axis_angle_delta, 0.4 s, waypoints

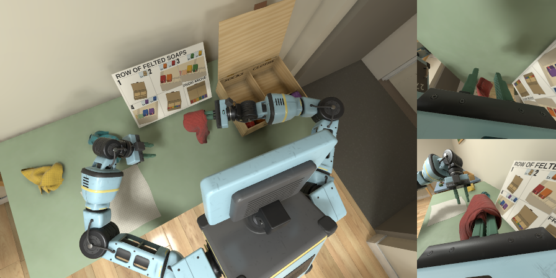R 563 -34 1034, 42 88 -23, 91 -41 11, 3. L 542 204 958, -14 -60 -79, 97 -23 0, 36. Base. Camera 268 181 1868, 21 -23 -95, -49 -87 10

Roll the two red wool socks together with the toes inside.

right position: 0.0 0.0 0.0; rotation: 0.42 0.88 -0.22 32.2; gripper: 0.5
left position: 0.0 0.0 0.0; rotation: 0.87 -0.33 -0.38 0.1
base: 0.0 0.0 0.0
